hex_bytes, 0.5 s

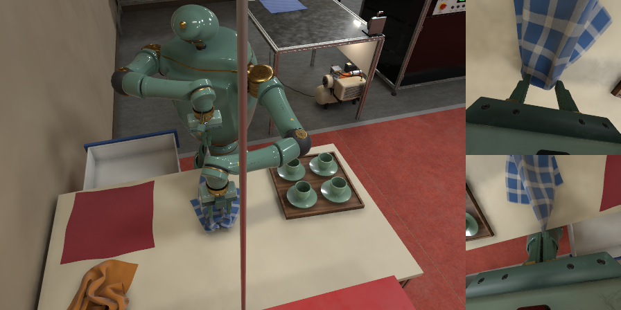R -111 778 880, 0 100 0, -98 0 -19, 2. L -65 892 658, 0 100 1, 98 0 22, 50. Base. Camera 1774, -2 69 72, 100 2 0

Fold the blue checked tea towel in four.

800800800800800800F308048047EF8008008008C9800800800
